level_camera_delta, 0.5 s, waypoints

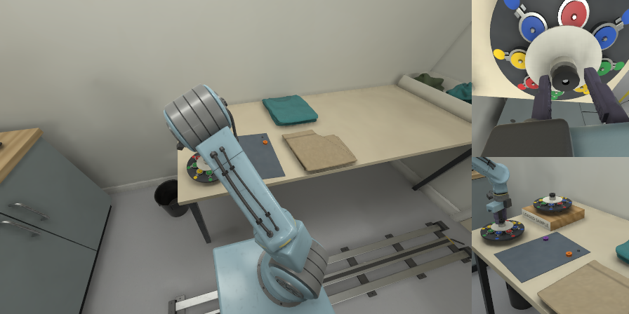R -143 556 515, 0 100 0, 54 0 -84, 40. Camera 639, 0 74 67, 100 0 0

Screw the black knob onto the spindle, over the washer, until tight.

R493500482500372500500
